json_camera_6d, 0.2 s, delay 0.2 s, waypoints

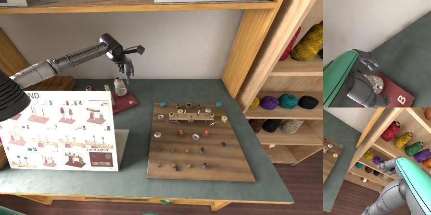R 430 -51 144, 2 72 70, 21 -68 70, 96, tips 15 -12 123, 21 106 124, 4 106 125, -13 107 122, -28 104 102. L -166 -156 671, 2 72 69, 4 69 -72, 68, tips 15 -5 125, 24 -89 126, 6 -88 126, -10 -40 66, -21 -39 60. Base. Head 12 39. Camera 508, -2 -72 -70
{"right": {"position": [0.430, -0.051, 0.144], "rotation": [-0.977, -0.138, 0.164, 0.213, -0.682, 0.699], "gripper": 0.096, "thumb": [0.015, -0.012, 0.123], "index": [0.021, 0.106, 0.124], "middle": [0.004, 0.106, 0.125], "ring": [-0.013, 0.107, 0.122], "little": [-0.028, 0.104, 0.102]}, "left": {"position": [-0.166, -0.156, 0.671], "rotation": [0.999, -0.043, 0.018, 0.043, 0.691, -0.721], "gripper": 0.068, "thumb": [0.015, -0.005, 0.125], "index": [0.024, -0.089, 0.126], "middle": [0.006, -0.088, 0.126], "ring": [-0.010, -0.040, 0.066], "little": [-0.021, -0.039, 0.060]}, "base": [0.000, 0.000, 0.000], "head": [0.214, 0.675]}

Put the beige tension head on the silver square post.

{"right": {"position": [0.429, -0.050, 0.145], "rotation": [-0.977, -0.133, 0.167, 0.213, -0.683, 0.699], "gripper": 0.096, "thumb": [0.015, -0.012, 0.123], "index": [0.021, 0.106, 0.124], "middle": [0.004, 0.106, 0.125], "ring": [-0.013, 0.107, 0.122], "little": [-0.028, 0.104, 0.102]}, "left": {"position": [-0.076, -0.123, 0.634], "rotation": [0.999, -0.050, 0.018, 0.048, 0.698, -0.715], "gripper": 0.069, "thumb": [0.015, -0.005, 0.125], "index": [0.024, -0.089, 0.126], "middle": [0.006, -0.089, 0.126], "ring": [-0.010, -0.040, 0.066], "little": [-0.021, -0.039, 0.060]}, "base": [0.000, 0.000, 0.000], "head": [0.217, 0.675]}
